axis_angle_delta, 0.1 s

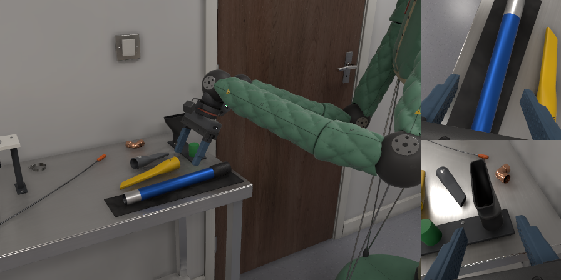R 832 164 89, 66 58 -48, 67 -74 3, 60. L 746 523 114, 33 30 -90, 79 -60 10, 75. Camera 406 1540 604, 24 -89 -38, -96 -26 1

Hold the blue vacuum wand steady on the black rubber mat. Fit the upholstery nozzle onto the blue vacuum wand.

right position: 0.2 0.4 -1.0; rotation: 0.03 0.96 0.28 1.7
left position: 1.5 -1.1 -1.1; rotation: 0.87 0.11 -0.47 7.4
